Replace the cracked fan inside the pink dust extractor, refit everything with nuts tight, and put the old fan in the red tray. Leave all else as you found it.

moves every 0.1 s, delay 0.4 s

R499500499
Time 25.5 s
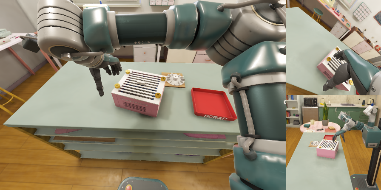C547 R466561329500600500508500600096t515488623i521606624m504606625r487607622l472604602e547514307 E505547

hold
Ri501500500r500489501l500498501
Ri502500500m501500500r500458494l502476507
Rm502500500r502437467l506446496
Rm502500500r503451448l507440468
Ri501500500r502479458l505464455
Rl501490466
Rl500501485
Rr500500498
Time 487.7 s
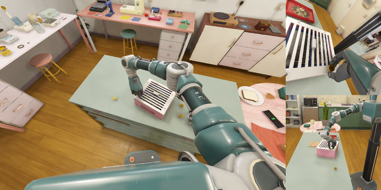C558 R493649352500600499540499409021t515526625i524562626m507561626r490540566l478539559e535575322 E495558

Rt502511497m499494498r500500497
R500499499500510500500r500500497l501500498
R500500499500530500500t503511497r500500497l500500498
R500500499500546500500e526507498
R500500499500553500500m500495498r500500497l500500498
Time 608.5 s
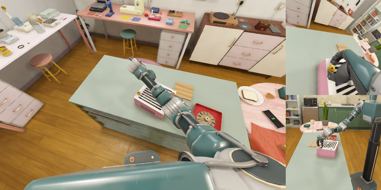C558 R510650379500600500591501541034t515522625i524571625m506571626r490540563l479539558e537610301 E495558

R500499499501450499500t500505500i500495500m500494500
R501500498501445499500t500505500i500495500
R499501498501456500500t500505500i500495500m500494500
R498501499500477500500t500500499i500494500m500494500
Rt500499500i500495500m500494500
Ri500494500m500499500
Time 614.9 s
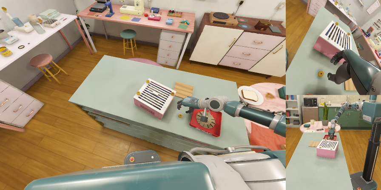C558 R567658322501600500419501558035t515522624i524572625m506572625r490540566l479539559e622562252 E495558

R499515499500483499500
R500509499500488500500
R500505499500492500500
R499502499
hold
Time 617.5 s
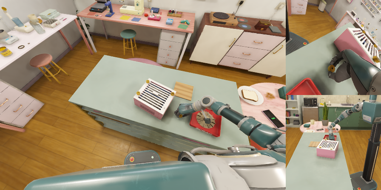C558 R568677320501600499400501507021t515528625i524563625m506563625r490540564l478539558e614588255 E495558

R492472501500470500500r500501499l500500499
R490472500500468500500t501507498r500501499
R487473500499467499500r500501498l500500499
R484475500499467499500
R481477501500467500500t501506499
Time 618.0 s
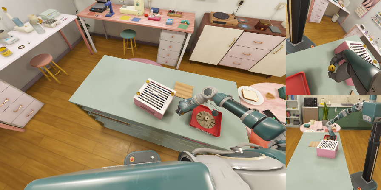C558 R566662320500600501405500469020t514527625i524562625m506563625r490541561l479540555e614585260 E495558

R479479501500467500500
R477481501500467499500e482505531
R475484501500467499500e483498534
R473485502500467500500e483491536
R473486502500467500500e483485537
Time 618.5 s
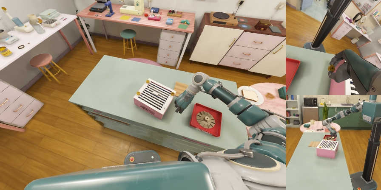C558 R558649321499600500440500420020t515527624i524562626m506563625r490542559l479540554e607590273 E495558

R473486501500467500500e481482537
R474488501500467499500e480481535
R475492501500470500500e479482532
R477496501500474500500e479484528
R484501500500481500500e485486520
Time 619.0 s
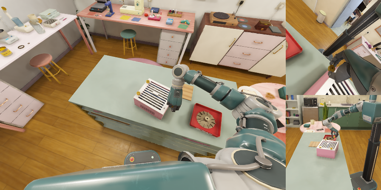C558 R546642322500600500492500400020t515527624i524562626m506563625r490542559l479540554e600587288 E495558

R492505499500488500500t500505499e490490513
R497505499500494500500e496493506
R499503499e498495503
R499501499r500500501e499496502
Rt501505499
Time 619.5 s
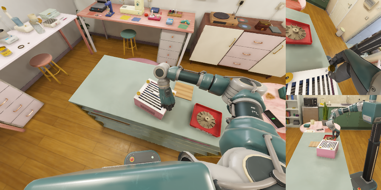C558 R536640323500600500539500408020t515527624i524562626m506563625r490542559l479540554e589577305 E495558

hold
hold
R499500499496500503500e500495502
R500500499493500505500
R500499500495500503500e499494503
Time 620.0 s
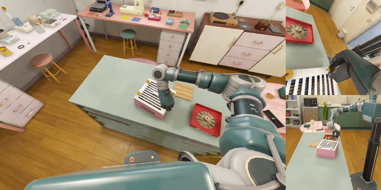C558 R536642323500600500541500409020t515527624i524562626m506563625r490542560l479540554e589575306 E495558

R499499499498500501500
hold
hold
hold
hold
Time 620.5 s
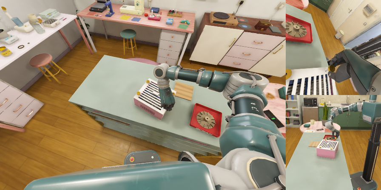C558 R536642323495600493541496409020t515527624i524562626m506563625r490542560l479540554e588573307 E495558

R500500499
hold
hold
R500499498
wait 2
R499504499
R499510499
R499513499
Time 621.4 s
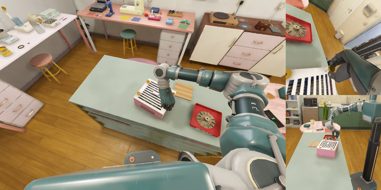C558 R536642323495600493541496409020t515527624i524562626m506563625r490542560l479540554e589573307 E495558

R499512499
R499510499
R499508499m500499500l500500501
R499505499
R499503499
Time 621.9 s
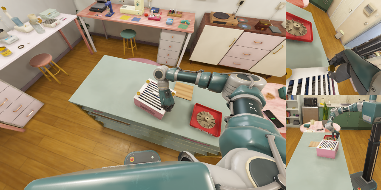C558 R536646323495600493541496409020t515527624i524562626m506563625r490542560l479540554e588574307 E495558

hold
hold
R499500499500503499500t500506499
R499500499500506499500i499496499l501500499
R499500498501509499500r500500499
R499500498501512498500t501505499i499497499
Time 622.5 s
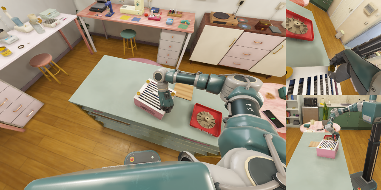C558 R536649323495600493541496409020t515527624i524562625m507563625r490542560l478540555e587576307 E495558

R499500498501514498500t502505499
R498500498502515498500
R498500498502515498500
R499500498502515498500
R499500498502515499500r500500501
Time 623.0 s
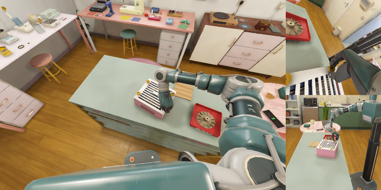C558 R536649323497600495526496404020t513527624i524561625m507563625r490542560l479540554e589577305 E495558

R498500498502514499500l500500501
R499500498501511499500e505497497
R499500498501507499500
hold
R499500499500501500500
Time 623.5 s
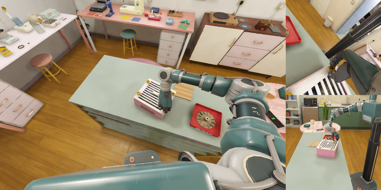C558 R536649323499600499501499400020t514527624i524562625m507563625r490542560l479540554e592577302 E495558

hold
hold
R499500499500522500500t503506499
R498500499500545500500
R499500499500554501500m500498499r499500499l500500499e530496469
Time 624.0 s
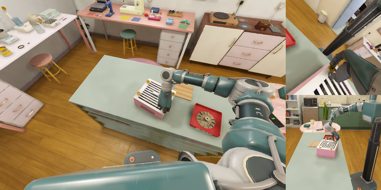C558 R535649323500600500489500401020t514527624i524562625m507562625r490542561l479540555e594576301 E495558

R499500498500555501500t503507499i499496499
R499500499500555500500t503508499i499495499m500498499r500500498
R499500499500555500500t503508498l500501499
R499500499500552501500r500501498l500501498e524485467
R500500499500549501500
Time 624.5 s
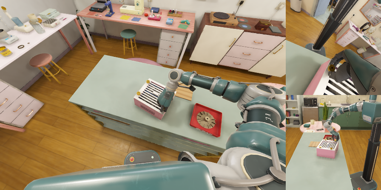C558 R535650323500600500434500425020t514527624i524562625m507562625r490542560l479540554e604575290 E495558

R500500499500544501500
R499500498500537501500
R499500498500533501500
R499500498500532501500e505504484
R498500498500532500500e503514482
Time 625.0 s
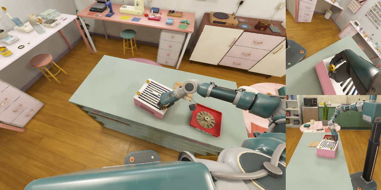C558 R535650324501600499400501509019t514528624i524562626m507562625r490543558l478541552e615569275 E495558

R498500498500533500500e501519482
R499500499500535500500e498522484
R499500499500539500500
R499499499501545500500t504507499i499494498m499497499
R499499499501550500500
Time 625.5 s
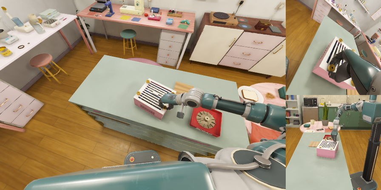C558 R535650324500600499420501560019t514528624i524562626m507562625r490543558l478541552e617570268 E495558

R500499500500553500500
R500499500500555500500
R500500499500555499500t503507499m500499500e457554512
R499499499500540499500t501503499i500498499
R499499500500519499500t499500500i500501500m500501500
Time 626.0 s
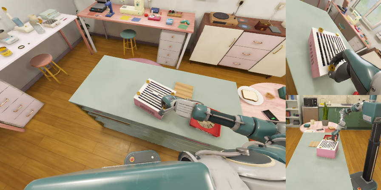C558 R535650324499600499493501600019t515528624i524562626m506562625r490543558l478541552e610592264 E495558

Rt500499500i500501500m500501500
Rt501499500i500502500m500502500
Rt501498500i500503500m500503500
Rt501497500i500504500m500505500
Rt501496500i500506500m500506500r500498503l501498502
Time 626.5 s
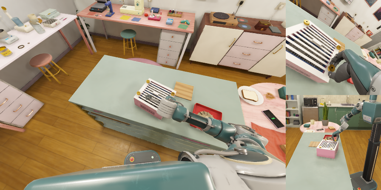C558 R536650324499600500555501584020t514527624i524562625m506561625r490543558l478541552e597607267 E495558

Rt500498500r500498504l501498503
R499499498500494500500t500501500r500500504l501498503
R498499499500473500500r500500504l500500505
R498499499501453499500l500500503
R499499498501445500500m501501500r500500502l500500503
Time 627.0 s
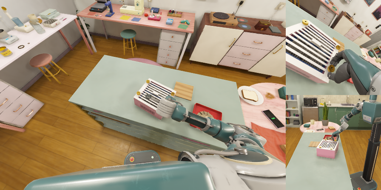C558 R536650324500600500556500583031t515522625i524569625m506568625r490541559l479540553e597607268 E495558

R498500498500445500500r500500502
R498499499500449500500
R498499499500453500500r500499501
R499499499501458501500e511463507
R499499499501463501500e507468512
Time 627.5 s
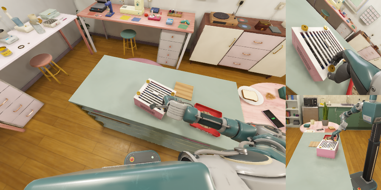C558 R535650324501600499492501600032t515523625i524570625m506570625r490541564l479539559e612587264 E495558

R500499499501466501500e502474515
R499499499500467500500
R500499500500469500500
R499500499500469500500e496497513
R499499498501469500500
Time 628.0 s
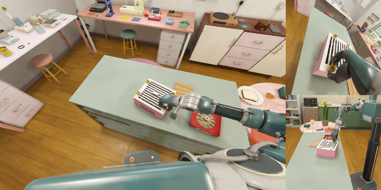C558 R535650324501600500424501565032t515523625i524570625m507570625r490540566l479539559e617571268 E495558

R498499498500462500500
R498500498500453500500
R497499499500447500500
R498499498500444499500e475511536
R499499498500444499500
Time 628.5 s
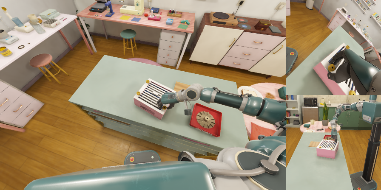C558 R535650324501600500401501512032t515523625i524570625m507570625r490540566l479539559e614570276 E495558

R500499498500444499500
R500500498501443499500
R500500498501443499500t500502500i500499500e469502531
R501500499501443499500t500506500i500495500m500496500
R501499499501444498500
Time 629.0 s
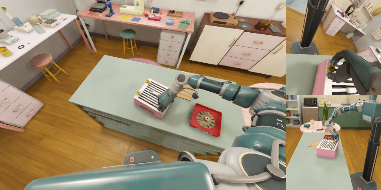C558 R535650323500600500428500431032t515523625i524570625m507570625r490540566l479539559e604575290 E495558

R500499499500458498500t500501500i500495500m500496500
R499500498500479499500i500495500m500496500
Ri500495500m500496500
R500500499501499499500i500494500m500495501
Ri500500499m500495500
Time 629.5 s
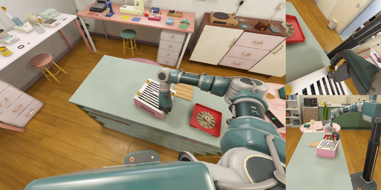C558 R536649323499600500531500405025t515526625i524566625m507567625r490540566l479539559e588577306 E495558

Rm500495500
Rt500506499i499496499m500498499
Rt501511498i499493499m499497498r500500498l500501498
R499500499500505500500t500508498i499494499m499498498r500500497l501500497
R499500499500524500500t501508498m500497498r500500497l501501497e510499493
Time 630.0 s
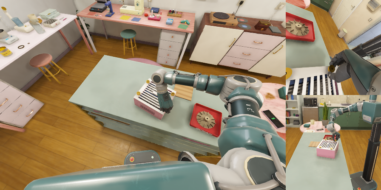C558 R536649323500600500541500409021t515525625i524562625m507561626r490540566l479539559e587577306 E495558

R499500499500543500500t501508498i499494498m500496498r500500497l501501497
R499500499500552501500t502509498i499493498r500500497
R499500499500554501500t503510497r500500497l500500498e527500475
R499500499500554501500t503511497i498492498m500495498r500500497l500500498
R499500499500554500500t504512497l500500498
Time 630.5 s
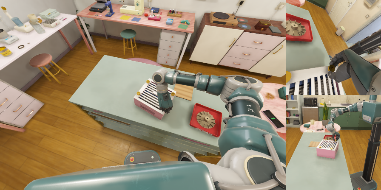C558 R536649323500600500527500404019t514527624i524561626m506561625r490540563l479539557e589577305 E495558

R499500499500554501500r500501498l500501498e529493466
R499500500500554501500
R499500500500554501500r500501498l500501499
R499500499500552501500
R500500499500545501500e517486474
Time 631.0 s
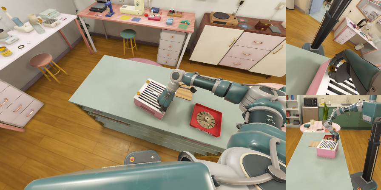C558 R535650323501600500428501430018t513528624i524561626m506561625r490540558l479540553e606575288 E495558

R500500499500538500500r499502499l500501499
R500500499500535500500
R499500498501534500500
R499500498501532500500t503511498e505507482
R499500498500532501500t504512497i498491497e503516480
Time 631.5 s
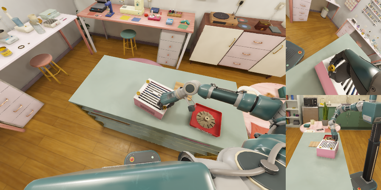C558 R535650324500600499400500507018t514528624i524561626m507561625r490541557l478541551e614570276 E495558

R499500498499535501500e500522480
R499500499499540500500
R500500499500544500500
R500500499500549500500
R500500499500553500500
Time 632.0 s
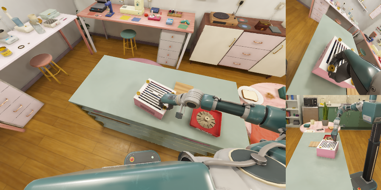C558 R535650324500600499427500568018t514528624i524561626m507561625r490543556l478542551e617574265 E495558

R500499499500554500500
R499499499500548499500t501508498i499494498m500497499
R499499499499529499500t500502500i500499500m500499500
R499499499499511499500t501500500i500501500m500501500
Rt501500500i500502500m500502500
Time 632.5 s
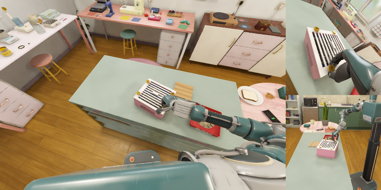C558 R535650324499600500494500600018t515527624i524561626m506560625r490543556l478542551e611590263 E495558

R499500499500494499500t501499500i500503500m500503500
R498500499500474499500t501498500i500503500m500503500
R498500499500456499500t501495500i500508500m500507500r500499502l500499501e536453494
R498499498500447500500t500496499r501497503l501497503
R498499498500447500500t500499500i500504500r500498506l501498506
